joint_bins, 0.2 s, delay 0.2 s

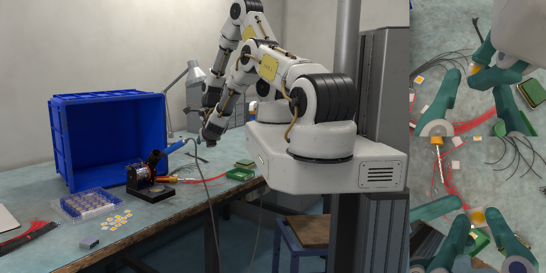R joints 63 27 4 122 14 28 -82, 268 -470 155, 16 3 -99, 17 -99 0, 19. L joints -75 65 -9 76 -29 -25 29, 265 -444 150, 15 -86 -49, -99 -17 0, 40. Torso joints 686. Camera 313 835 465, -3 -97 -23, -100 4 -2

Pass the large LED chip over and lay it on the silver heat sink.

128 128 128 128 128 128 128 65 129 130 129 124 126 130 129 142 128
